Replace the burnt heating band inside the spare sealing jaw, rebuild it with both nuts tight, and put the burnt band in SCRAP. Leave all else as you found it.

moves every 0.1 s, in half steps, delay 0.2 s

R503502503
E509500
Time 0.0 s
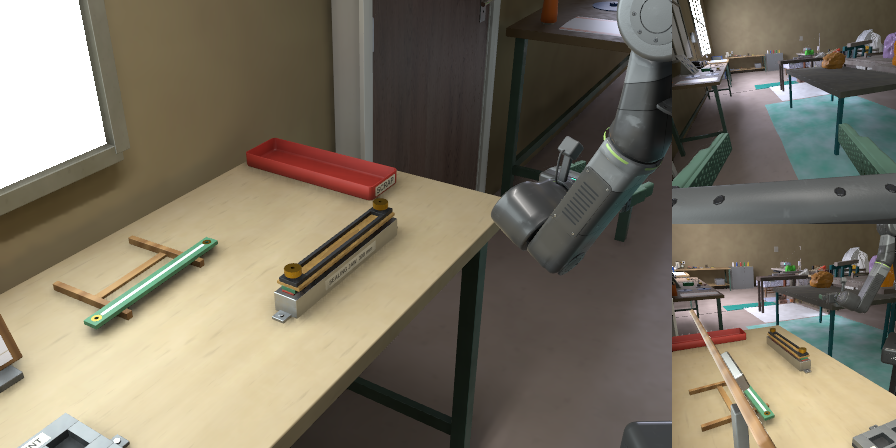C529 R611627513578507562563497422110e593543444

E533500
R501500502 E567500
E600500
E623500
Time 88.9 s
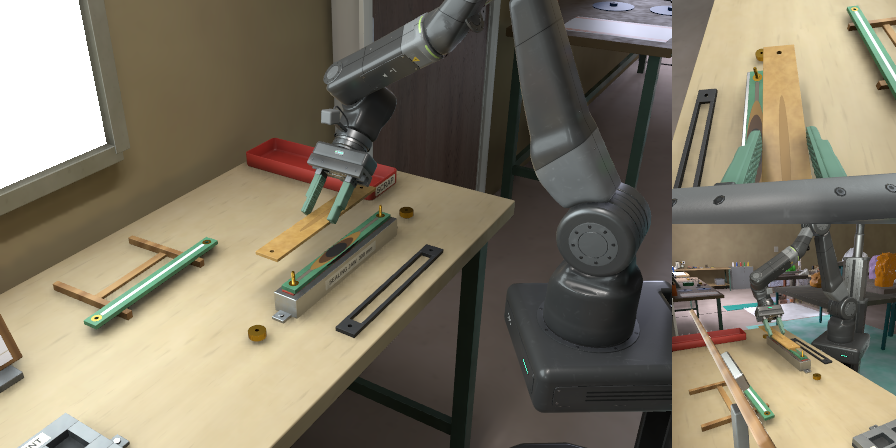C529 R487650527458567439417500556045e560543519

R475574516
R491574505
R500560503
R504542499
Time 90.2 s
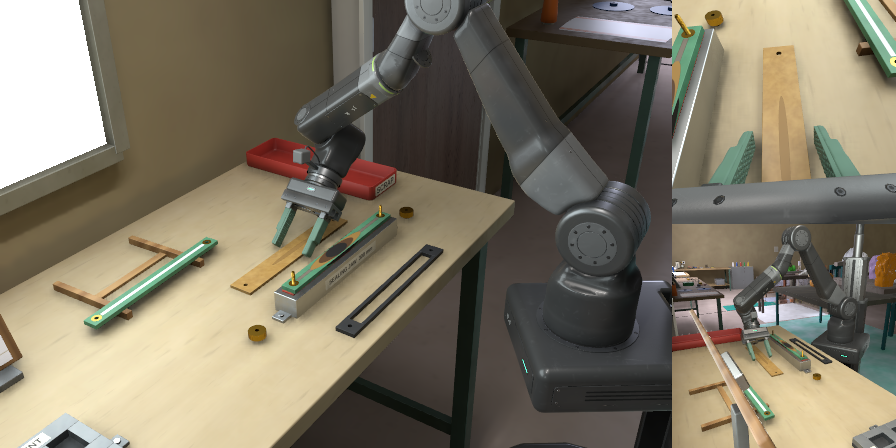C529 R475672535458567439418500557060e542558532

R502442499503500500500
R503418497504500499500
R520408486505500496500
R538416473505500496500
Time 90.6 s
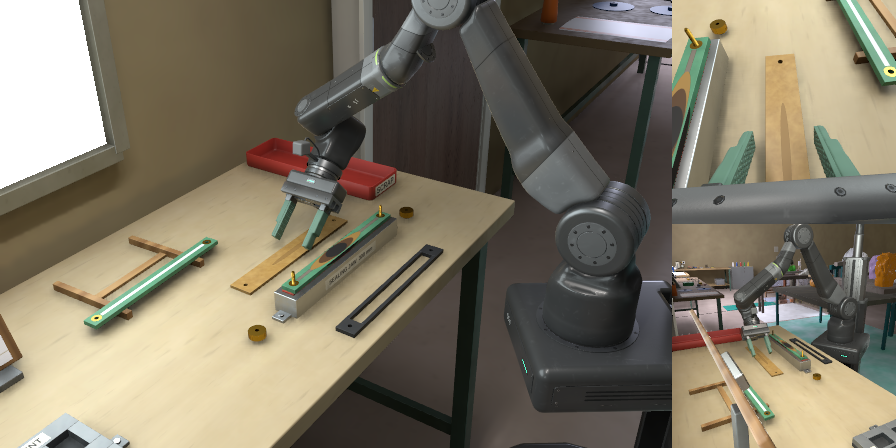C529 R475666535458567439418500557060e545554529

R559448458506500495500
R575480446506500495500
R581508441507500496500
R574526445506500498500
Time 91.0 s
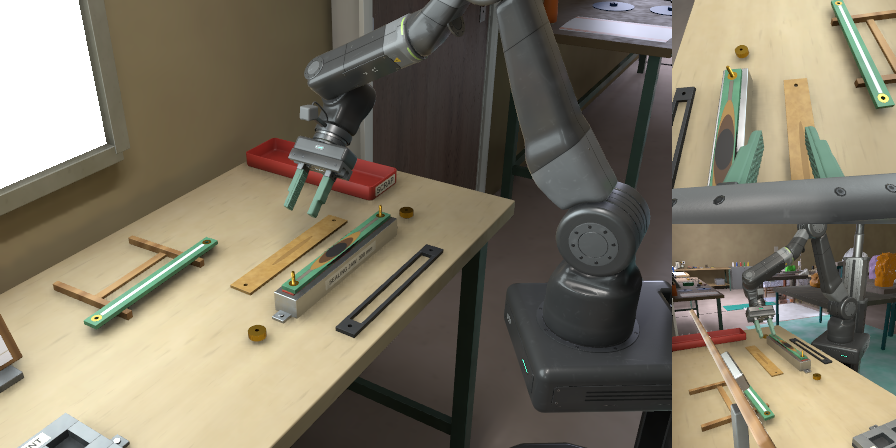C529 R483649530460571442418500557042e559543519

R547546465503500497500
R518556487
R504548499
R500530500
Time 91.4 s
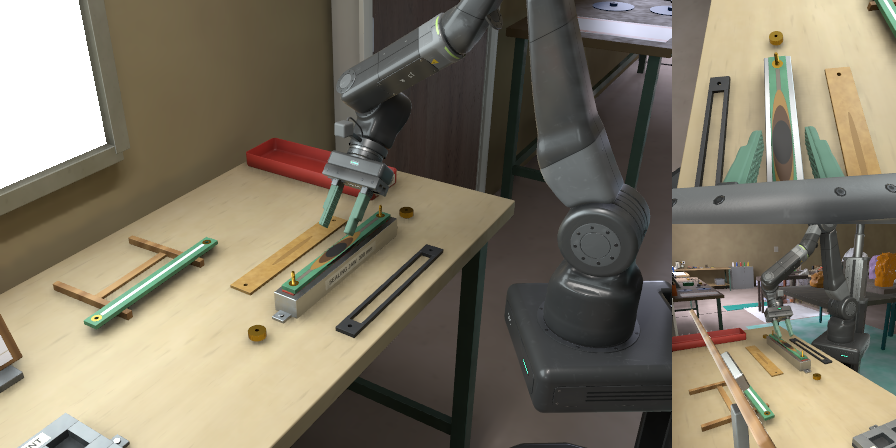C529 R497654519461574445418499557042e566539513

R502514499
hold
hold
R502498499500500500460
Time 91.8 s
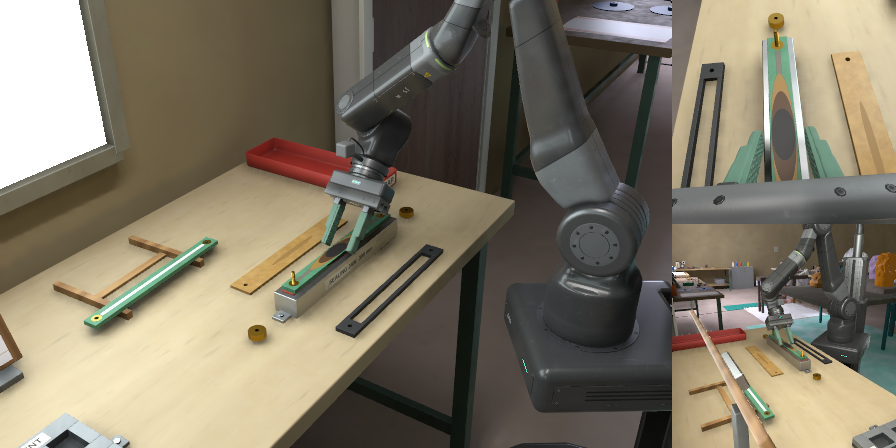C529 R497662519461574445418500557042e561542516

R502498499500500500460
R502498499500500500460
R502498499500500500470
hold
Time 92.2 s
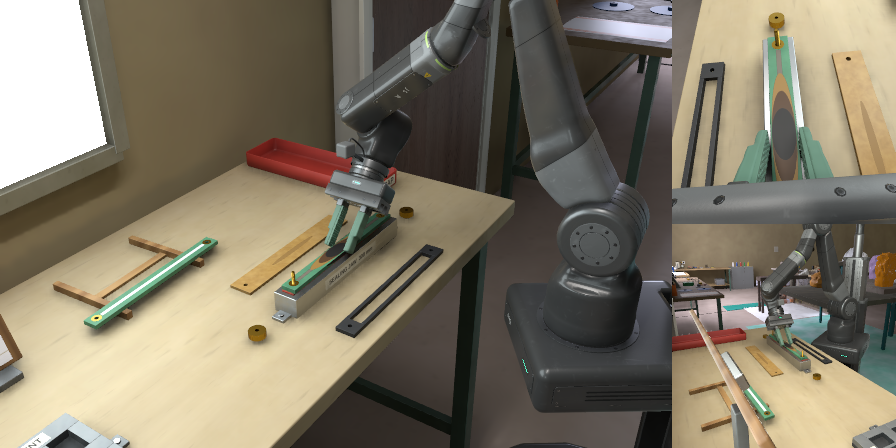C529 R498662519462574445418500557027e561542516

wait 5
R502482499
R502466499
R502458499
R501456502
R499448514500506500500
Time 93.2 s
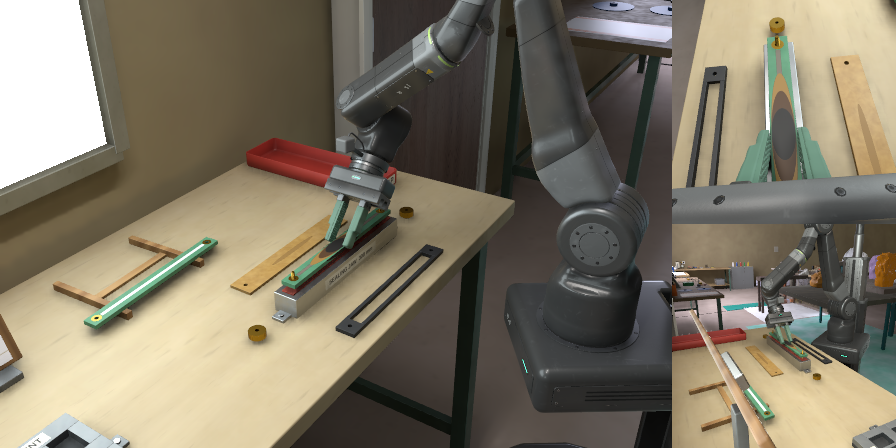C529 R498659519462574445418500557027e563540514

R496442529500514500500
R493456553500524500500
R488476573500532500500
R488488584500538500500
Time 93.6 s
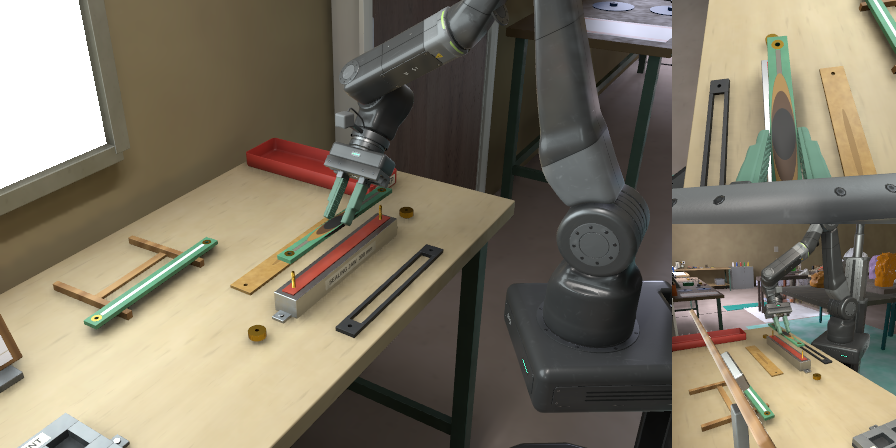C529 R497648523459574447421500561027e571537511

R489492586501540502500
R489492586501538502500
R488492584500538500500
R488492584500538500500
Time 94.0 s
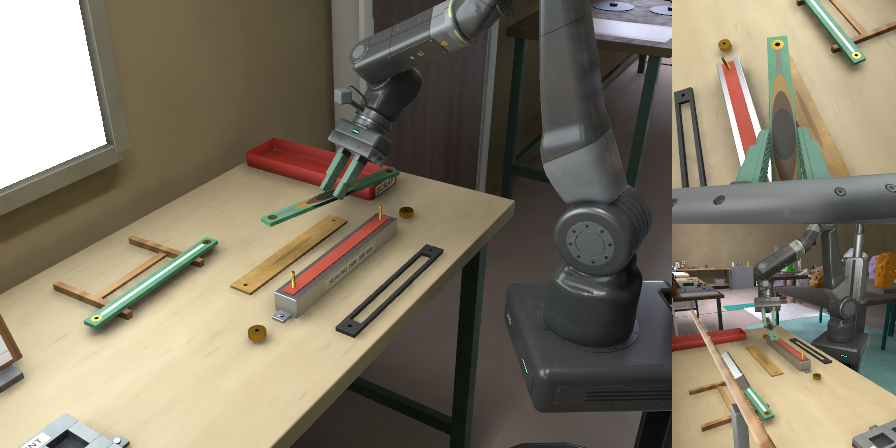C529 R494644540446574460440500580027e573537513

R489492586501538502500
R492492586501538502500
R490492584502538499500
R490492584502540499500
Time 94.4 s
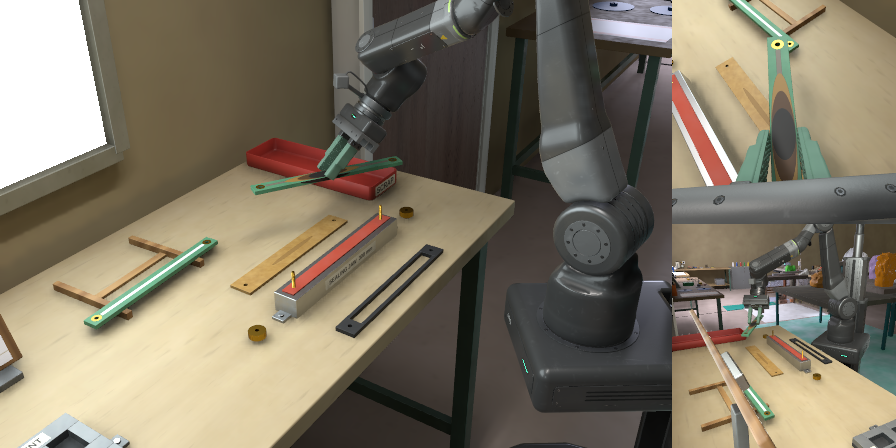C529 R492643559437574476465500594027e573538518

R490492584500540500500
R492490586501538502500
R493490587501538502500
R493492585500538500500
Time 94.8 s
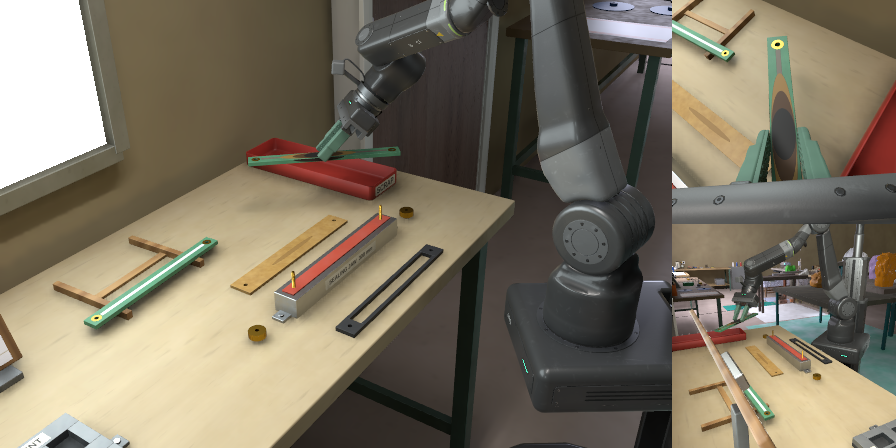C529 R489642578433574495494501600027e572539521

R493492585500538500500
R493492585502538499500
R493492585503538500500
R495492583503538500500
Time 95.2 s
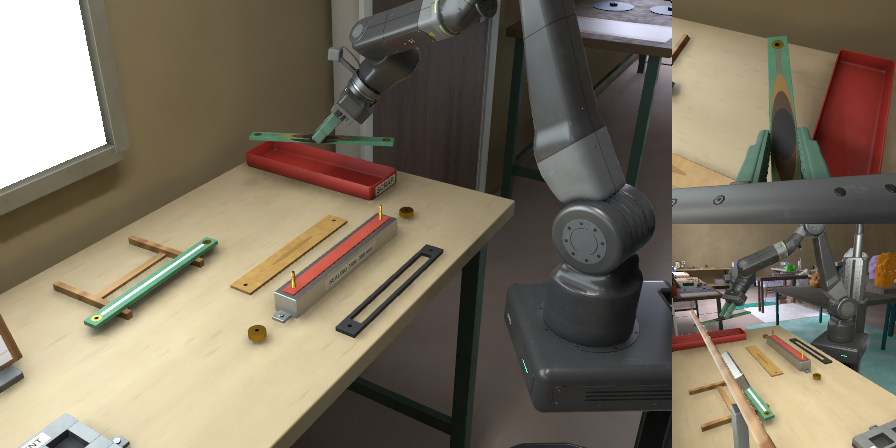C529 R488640597434574514522501598027e569542526

R496490579500536500500
R496492564500530500500
R496494545503522500500
R500496521503512500500
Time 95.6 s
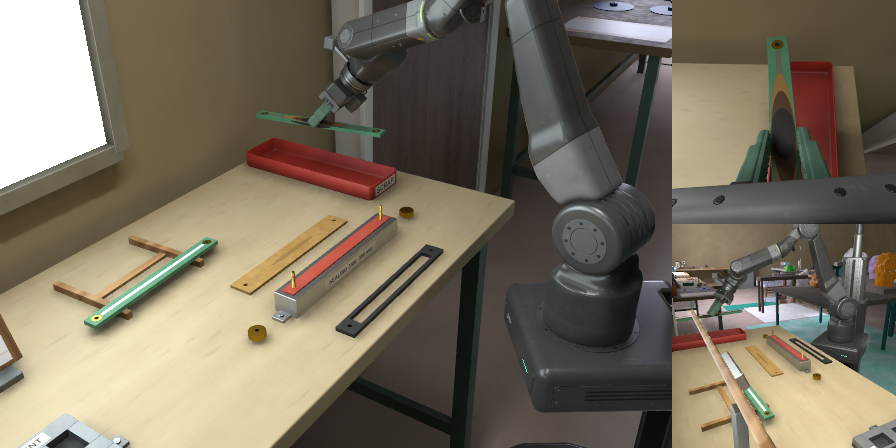C529 R486639616441574532548501588027e564545531

hold
hold
hold
R502520499
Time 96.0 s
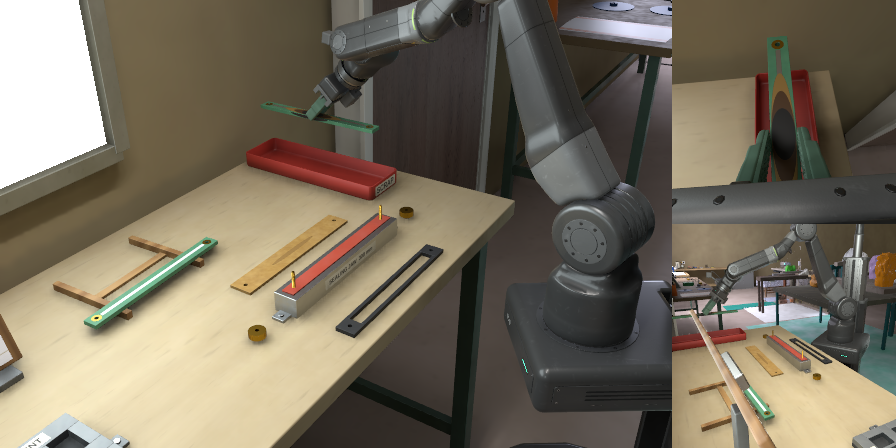C529 R486638622445574538557500582027e562547533

R503546497
R503568497500498500500
R503576497
R503584497
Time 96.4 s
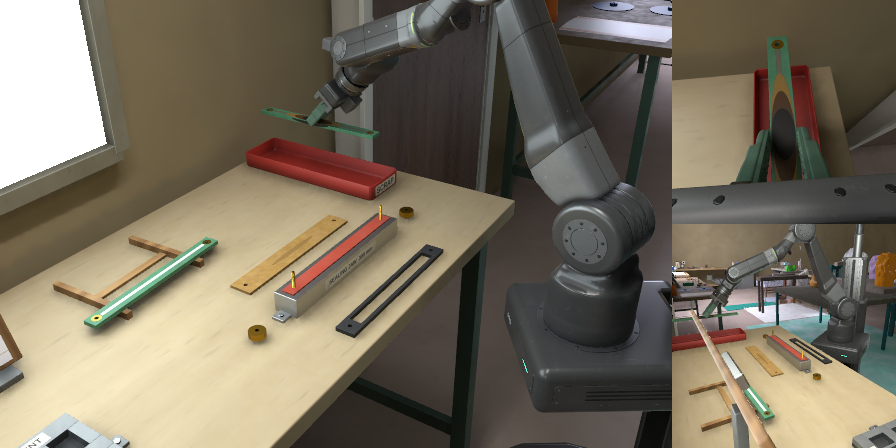C529 R486643622445574538557500582027e560548534

R503580497
R503568497
R503552497
R503536497
